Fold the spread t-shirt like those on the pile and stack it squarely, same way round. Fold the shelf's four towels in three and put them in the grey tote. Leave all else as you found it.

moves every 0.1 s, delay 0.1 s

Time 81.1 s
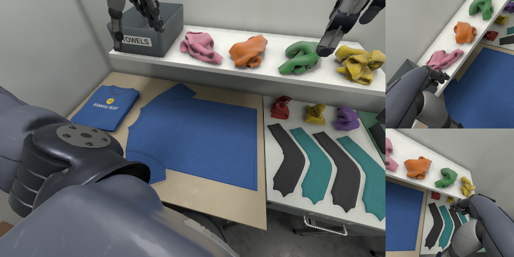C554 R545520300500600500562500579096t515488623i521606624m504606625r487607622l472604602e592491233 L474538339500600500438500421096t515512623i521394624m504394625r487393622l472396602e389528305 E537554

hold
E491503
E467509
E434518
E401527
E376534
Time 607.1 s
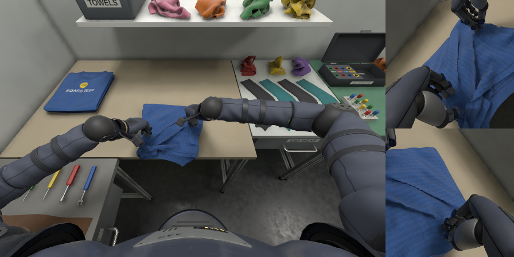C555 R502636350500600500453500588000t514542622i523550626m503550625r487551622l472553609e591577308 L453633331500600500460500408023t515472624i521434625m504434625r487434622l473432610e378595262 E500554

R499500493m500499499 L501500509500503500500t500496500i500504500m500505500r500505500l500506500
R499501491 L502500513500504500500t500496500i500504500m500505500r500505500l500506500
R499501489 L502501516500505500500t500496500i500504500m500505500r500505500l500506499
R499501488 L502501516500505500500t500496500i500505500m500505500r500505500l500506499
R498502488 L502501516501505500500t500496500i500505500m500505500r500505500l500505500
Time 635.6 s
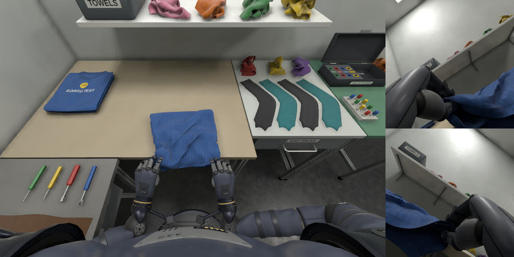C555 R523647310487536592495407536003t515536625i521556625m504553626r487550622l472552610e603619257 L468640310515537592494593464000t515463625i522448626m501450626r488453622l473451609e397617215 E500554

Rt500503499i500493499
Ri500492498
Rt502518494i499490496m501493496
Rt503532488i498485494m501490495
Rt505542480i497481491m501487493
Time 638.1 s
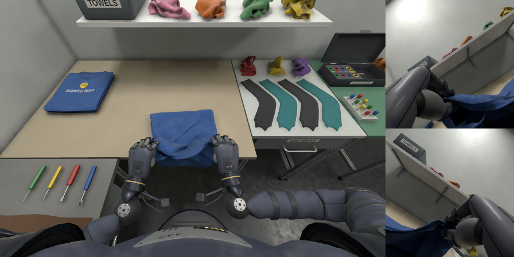C555 R522623322488549586494413549000t516539625i522553626m509552627r487547621l472549609e610610264 L468623319514550586492587451000t515463625i522448626m501450626r488453622l473451609e397616213 E500554

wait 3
R500500500499500499500
hold
R500500500500500500500
hold
hold
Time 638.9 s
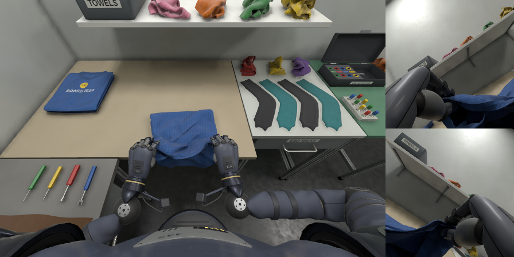C555 R522623322488550586493413549000t516539625i522553626m509552627r487547621l472549609e610610264 L468623319514549586492587451000t515463625i522448626m501450626r488453622l473451609e397616213 E500554

hold
hold
R500494502 L500495503499500500500
R500487504499500500500 L499488507
R500479508498500499500e502493511 L499479512498500501500
R500472512497500499500e502490515 L499471516497500501500
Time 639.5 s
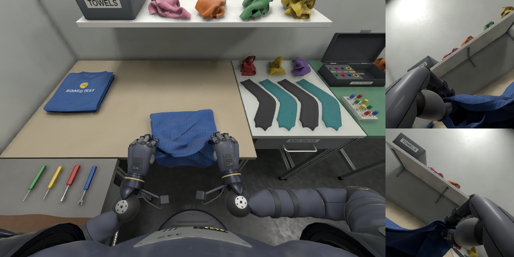C555 R522619323488551585493414550000t516539625i522553626m509552627r487547621l472549609e611610264 L467619321514551585492586450000t515463625i522448626m501450626r488453622l473451609e397616214 E500554

R500466517496500500500e501489517 L499465521497500500500
R499463520496500500500e499488519 L498463525496499500500
R499463523496500499500e498487522 L498464526496500501500
R499464524496500499500e497485524 L499465527496500501500
R499465525497500500500e496484524 L499465529496500501500
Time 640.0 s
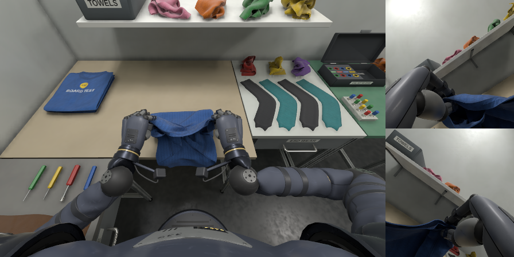C555 R522601333489557581492418556000t516539625i522553626m509552628r487547621l472549609e611603274 L467601333513556582491583444000t515463625i522448626m501450626r488453622l473451609e395619232 E500554

R499465527498500500500e495482524 L499465530497500500500
R499466530498500499500e495481524 L499466531497500500500
R498467533498500499500e494479524 L499467532
R498471536498500500500e494480522 L498470534498500500500
R498475537498500500500e494481519 L498475536498500500500
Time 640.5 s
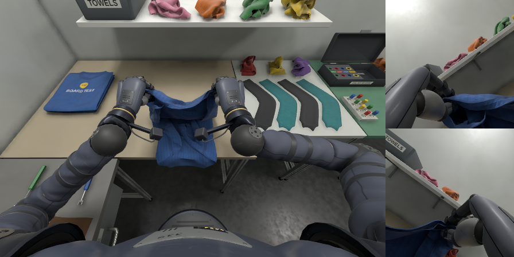C555 R522584347489560579491420560000t516539625i522553626m509552628r487547621l472549609e608593287 L467584348513560579490580440000t515463625i522448626m501450626r488453622l473451609e396615262 E500554

R499479539e494484516 L498479539
R498482540e493486514 L498483541
R498486542e492489513 L497487542500500500500
R498490544e490490513 L498490543
R498495544e489493512 L498495544
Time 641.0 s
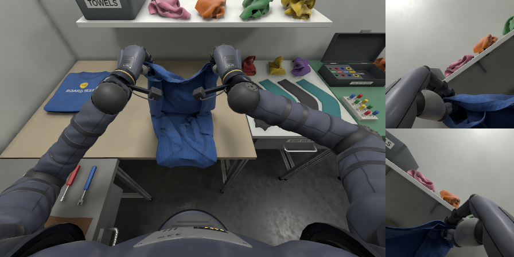C555 R521574369489562578491422561000t516539625i522553626m509552628r487547621l472549609e604585297 L465574370513562577490578439000t515463625i522448626m501450626r488453622l473451609e399607280 E500554

R498500543e488496510 L497500543
R498508541e486499509 L497507541
R497514540 L498513540
R498519536 L499519536
R499521532 L499520532
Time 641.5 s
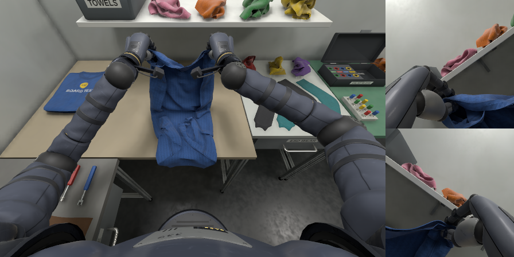C555 R520576394489562578491422561000t516539625i522553626m509552628r487547621l472549609e597583302 L465576395513562577490578439000t515463625i522448626m501450626r488453622l473451609e406603290 E500554

R499518523 L499518523
R499513514 L499512514
R500507506 L499506506
R500502501
hold
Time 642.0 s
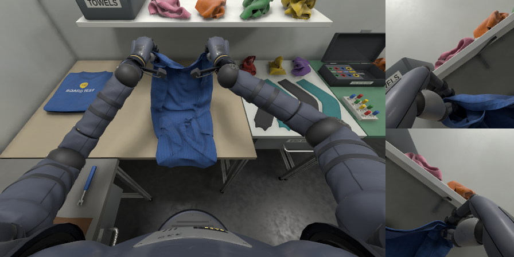C555 R519583403489562578491421561000t516539625i522553626m509552628r487547621l472549609e592586304 L464583404513562577490578439000t515463625i522448626m501450626r488453622l473451609e410604293 E500554

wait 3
L500500499
R500500498 L500500498 B501500500
R500500496 L500499497 B503500500
R500500496 L500499496 B504500500
R500500496e504497499 L500500495 B505500500
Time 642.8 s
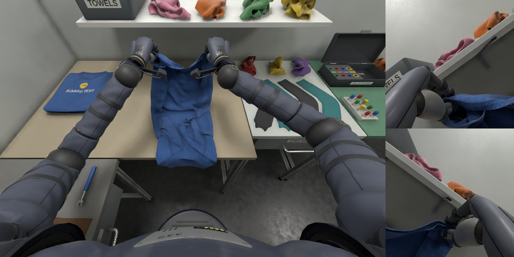C555 R519583402489562578491421561000t516539625i522553626m509552628r487547621l472549609e592586304 L464582403513562578490579439000t515463625i522448626m501450626r488453622l473451609e410604292 E500554

R501500493 L500500493 B507500500
R501499491 L500500491 B508500500
R500500491 L500500491 B509500500
R499500490 L500500490 B510500500
R500500489 L500500489e493500495 B511500500
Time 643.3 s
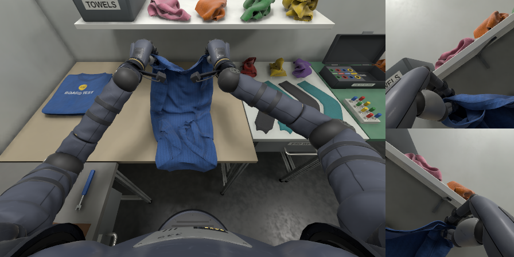C555 R519583398489562578491421561000t516539625i522553626m509552628r487547621l472549609e594586302 L464583399513562578490579439000t515463625i522448626m501450626r488453622l473451609e409606290 E500554

R500500488 L500500488 B512500500
R500500487 L500500487 B513500500
R500500486 L500500486 B513500500
R500500486 L500500485 B514500500
R500499485 L500499484 B515500499
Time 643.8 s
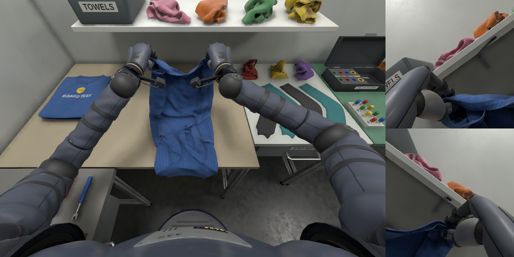C555 R519583391489562578491421561000t516539625i522553626m509552628r487547621l472549609e596588299 L464583392513562578490579439000t515463625i522448626m501450626r488453622l473451609e406607286 E500554

R500500484e507500496 L500500484 B516500499
R501501484 L500500485 B516500500
R500500483 L500500484 B516500500
R500500482 L500500483 B516500500
R500499482 L500500482 B517500500
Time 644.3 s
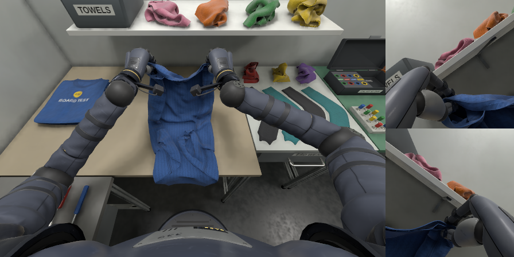C555 R519583383489562578491421561000t516539625i522553626m509552628r487547621l472549609e599589298 L464583384513562578490579439000t515463625i522448626m501450626r488453622l473451609e403609282 E500554

R500500483 L501500482 B517500500
R500500483 L500500483 B517500500
R500500483e505500497 L500500483 B517500500
R500499483 L500499483 B517500500
R500500483 L500499483e493499492 B517500500
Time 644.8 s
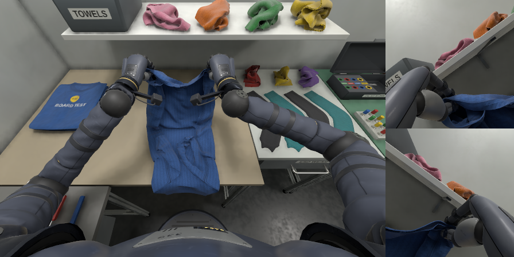C555 R519582373489562578491421561000t516539625i522553626m509552628r487547621l472549609e602590294 L464583373513562578490579439000t515463625i522448626m501450626r488453622l473451609e401611275 E500554

R500501483 L500500483 B516500500
R500500484 L500501484 B515500500
R500499485 L500499485 B515500500
R500499485 L500499485 B515500499
R500500486 L500500486 B514500499
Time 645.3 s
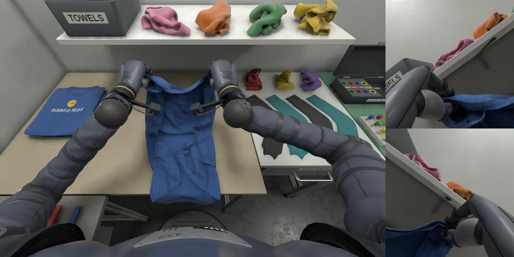C555 R519583365489562578491421561000t516539625i522553626m509552628r487547621l472549609e603592293 L464583366513562578490579439000t515463625i522448626m501450626r488453622l473451609e398612272 E500554

R500501487499500500500 L500500487 B512500500
R500500488 L500500488 B512500500
R500499488e502499499 L500500488 B511500500
R500500490e502499499 L500500490 B510500500
R500500492e501500499 L501499491 B509500500
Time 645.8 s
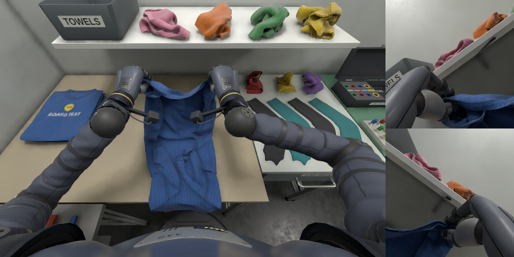C555 R519583357489562578491422562000t516539625i522553626m509552628r487547621l472549609e604593291 L464583358513562577490579439000t515463625i522448626m501450626r488453622l473451609e396613267 E500554

R500500492 L501499492 B508500500
R500500493 L500500493 B506500500
R500500494 L499500494 B505500500
R500499495 L500500495 B504500500
R499500497 L500500497 B503500500
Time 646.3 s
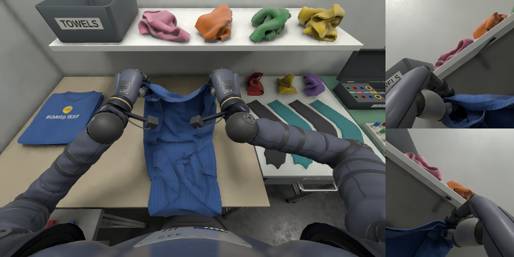C555 R519583354489562578491422562000t516539625i522553626m509552628r487547621l472549609e604593291 L464583355513562578490579439000t515463625i522448626m501450626r488453622l473451609e395613265 E500554

R500500498
L500499499
R500499499
hold
hold
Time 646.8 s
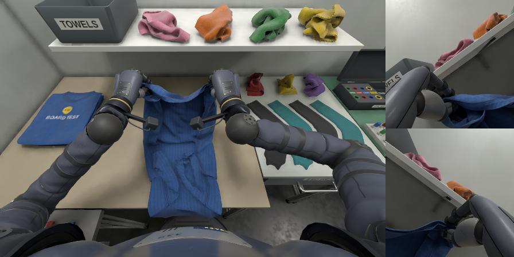C555 R519583353489562578491422562000t516539625i522553626m509552628r487547621l472549609e604594291 L464583354513562578490579439000t515463625i522448626m501450626r488453622l473451609e395613265 E500554

hold
hold
hold
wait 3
R500504503 L499503503
R500508508 L499508507
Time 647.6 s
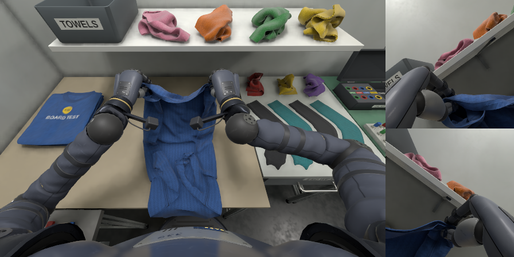C555 R519583353489562578491422562000t516539625i522553626m509552628r487547621l472549609e604594291 L464583354513562577490579439000t515463625i522448626m501450626r488453622l473451609e395613265 E500554

R500514514 L498514514
R501518519 L498519519
R501523523 L497523523
R500526526e498504499 L497525525
R500526527499500500500 L497526527498500500500
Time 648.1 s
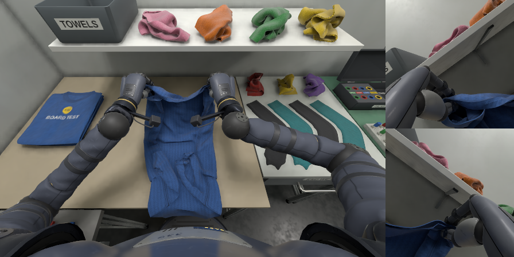C555 R519593363489562577491422562000t516539625i522553626m509552628r487547621l472549609e604596289 L462592364513562577490578439000t515463625i522448626m501450626r488453622l473451609e397615264 E500554

R500525528497500500500 L497526528496500501500
R500525528494500499500 L497525528495500501500
R500525528493500499500 L498525528493500501500
R500524528493500499500e491496509 L497524528493500501500e504493519
R500524528493500499500 L498524528493500501500e504492519
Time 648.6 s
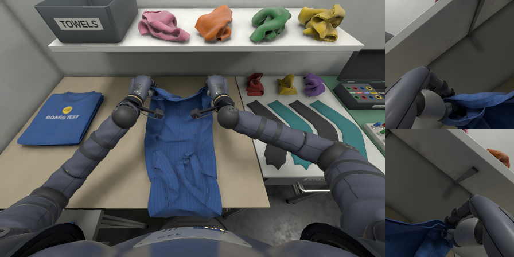C555 R519607378490569572491428568000t516539625i522553626m509552628r487547621l472549609e600597291 L461607379512569571489572432000t515463625i522448626m501450626r488453622l473451609e401616269 E500554

R500524528493500499500 L497525528493500501500
R500525527492500499500 L497525527492500501500
R500526526490500499500 L497526526490500502500
R499526525489500498500 L498526526489500502500
R499526525488500498500 L497527525488500502500
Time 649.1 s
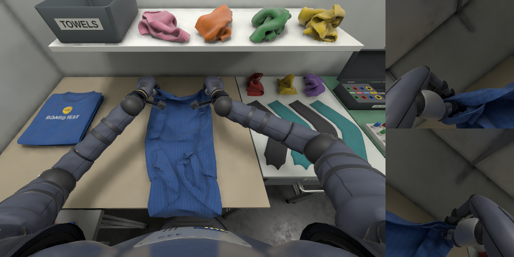C555 R519621393492580560489440579000t516539625i522553626m509552628r487547621l472549609e594596297 L460621393510580559487560421000t515463625i522448626m501450626r488453622l473451609e404611280 E500554

R499527525487500498500e481488517 L497527525487500502500
R499526524487500498500 L498526524487500502500
R499524523487500498500 L498524522487500502500
R499523520487499498500 L499522520487500502500
R499520518487500498500 L500520519487499502500
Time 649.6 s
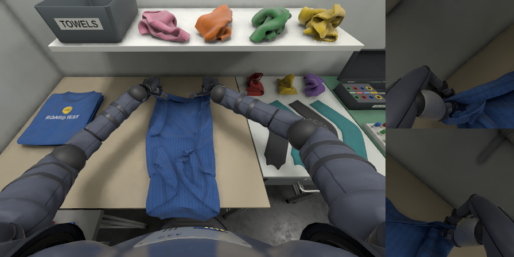C555 R519636405495592539487461591000t516539625i522553626m509552628r487547621l472549609e582590306 L459636405507592538485539409000t515463625i522448626m501449626r488453622l473451609e411603293 E500554

R500517516488500498500 L501517516488499502500
R500514513490500498500 L500514513490500502500
R500509509493500499500 L499509509493500501500
R500505505495500499500 L500505506495500501500
R500502503
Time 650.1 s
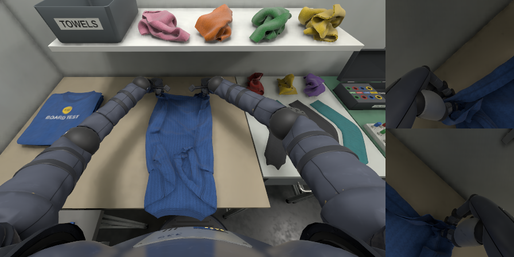C555 R519644411497598521486479597000t516539625i522553626m509552628r487547621l472549609e568585312 L459644412504598521484521403000t515463625i522448626m501450626r488453622l473451609e421595304 E500554

hold
hold
hold
L500501500
hold
hold
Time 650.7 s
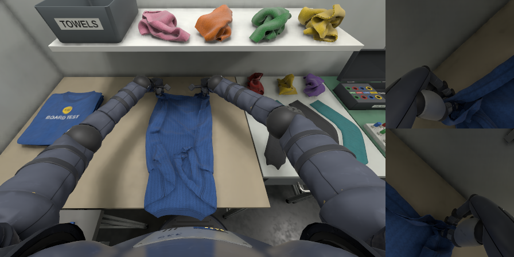C555 R519644412498598520486480597000t516539625i522553626m509552628r487547621l472549609e566584312 L459645412503598520484520403000t515463625i522448626m501450626r488453622l473451609e423594306 E500554

hold
Lt505463481
Lt503472487i498515493m503505496r499494501l498495501
Lt501495496i499495500m502491499r499486501l497485501
Lt500513499i499484500m500481500r499477501l499479501
Lt500517500i499482500m501479500r500483500l501482500
Lt500521501i499482499m501485500r501491499
Lt500509501i499491499m502494500r501494499l501493499
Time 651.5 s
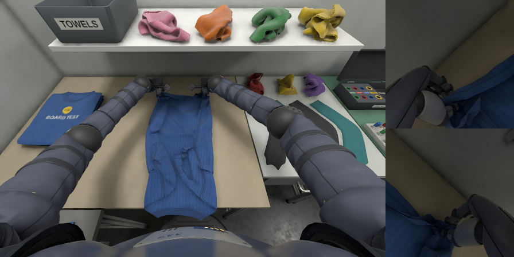C555 R519644412498598520486480597000t516539625i522553626m509552628r487547621l472549609e566584312 L459645412503598520484520403021t515471624i521436626m503433626r487433623l471432610e423594306 E500554

Lt500502500i499497499l501496499
Li500501500m500501500
hold
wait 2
L500499500
L500493501498500500500
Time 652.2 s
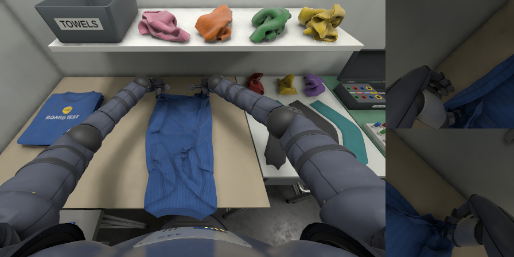C555 R519644412498598520486480597000t516539625i522553626m509552628r487547621l472549609e566584312 L459645412503598520484520403036t515479624i521428626m504428626r488427622l473425609e423594306 E500554

L500486503497500500500
L500480502496504501500
L500478498496508501500
L499477492497512501500
L499480485497515501500
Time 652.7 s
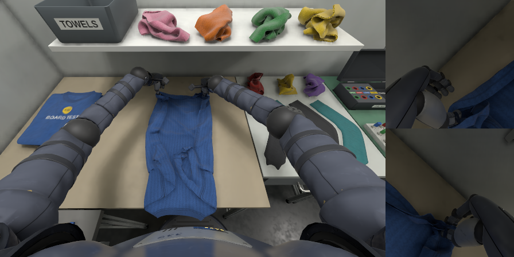C555 R519644412498598520486480597000t516539625i522553626m509552628r487547621l472549609e566584312 L459638413503599515480515403036t515479624i521428626m504428626r488427622l473425609e422590308 E500554

L500485481497516501500
L500491479497517501500e481496494
L500497479498517501500
L501499479498517501500
L501500479498517501500
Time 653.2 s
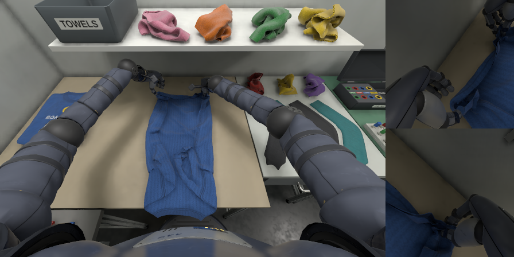C555 R519644412498598520486480597000t516539625i522553626m509552628r487547621l472549609e566584312 L459630404504600509453510412036t515479624i521428626m504428626r488427622l473425609e413588305 E500554

L501501479498517502500
L502501478498516502500
L503501478498516501500
L503502477498517501500
L503502476498517502500
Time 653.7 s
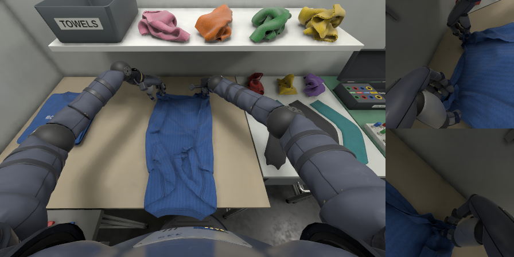C555 R519644412498598520486480597000t516539625i522553626m509552628r487547621l472549609e566584312 L460630392503600505428506431036t515479624i521428626m504428626r488427622l473425609e407589302 E500554

L504502475498517502500
L504503475498517501500
L504503476498515501500
L504503479498513501500
L503503484498510501500
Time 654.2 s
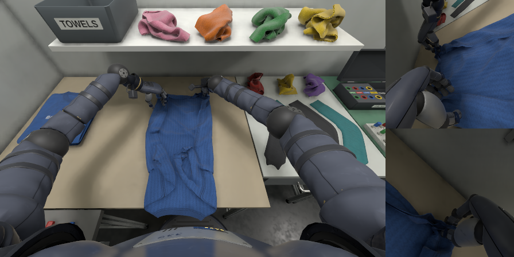C555 R519644412498598520486480597000t516539625i522553626m509552628r487547621l472549609e566584312 L461632377501600502409502459036t515479624i521428626m504428626r488427622l473425609e404590299 E500554

L502502489499507501500
L501501494
hold
hold
L501500496500502500500
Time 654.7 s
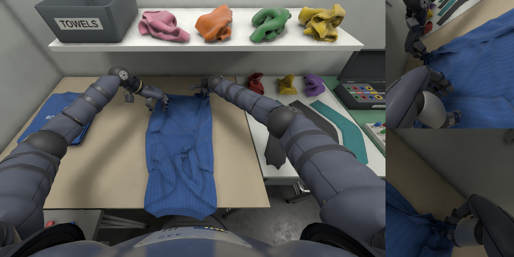C555 R519644412498598520486480597000t516539625i522553626m509552628r487547621l472549609e566584312 L462633372500600500405500469036t515479624i521428626m504428626r488427622l473425609e403591298 E500554

L502500490500504500500
L502502483500506500500
L502504478500508500500
L502507476500509500500e490502491
L503509476499510500500
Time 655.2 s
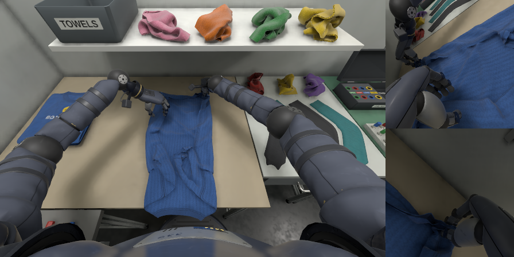C555 R519644412498598520486480597000t516539625i522553626m509552628r487547621l472549609e566584312 L463634364500600501402500479036t515479624i521428626m504428626r488427622l473425609e400592295 E500554

L503512480499511500500
L502515485500510500500
L501519490
L501522492
L501519495
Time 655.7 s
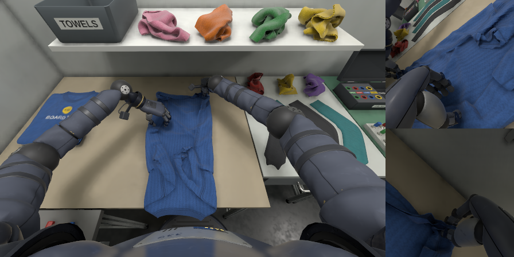C555 R519644412498598520486480597000t516539625i522553626m509552628r487547621l472549609e566584312 L464642355500600500400500494036t515479624i521428626m504428626r488427622l473425609e398595291 E500554

L501515498
L500508500
hold
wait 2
Lt500496501i500506500m500505500r500505500l500505500
Lt500496500
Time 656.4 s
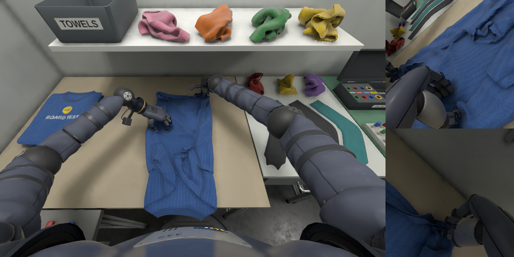C555 R519644412498598520486480597000t516539625i522553626m509552628r487547621l472549609e566584312 L464647355500600500400500494036t515479624i521428626m504428625r488427622l473425609e398597290 E500554

Lt500495500i500506500m500505500r500505500l500505500
Lt500494500i500506500m500506500r500505500l500505500
Li500506500m500505500r500505500l500505500
Lt500496500i500506500m500506500r500505500l500505500
Lt500495500i500506500m500506500r500505500l500505500
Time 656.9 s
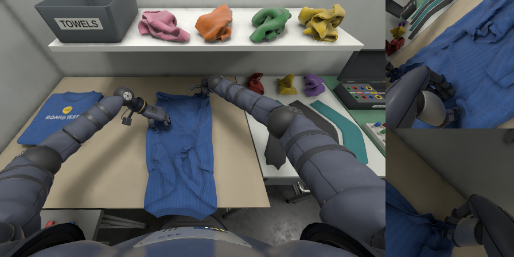C555 R519644412498598520486480597000t516539625i522553626m509552628r487547621l472549609e566584312 L464647355500600500400500494022t515473625i521437626m504436626r488435622l472433609e398597290 E500554

Lt500494500i500506500m500506500r500505500l500505500
Lt500494500i500506500m500506500r500505500l500505500
Lt500493500i500507500m500506500r500505500l500505500
Lt500493499i500507499m500506499r500505500l500505500
Lt500493499i500508498m500506499r500505500l500505500
